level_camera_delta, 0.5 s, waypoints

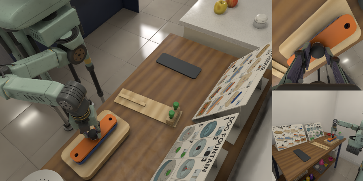R -227 731 358, 0 100 0, -98 0 -22, 36. Base. Camera 1689, -6 80 60, 100 8 0

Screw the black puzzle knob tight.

R500500501500622500493 B500500500
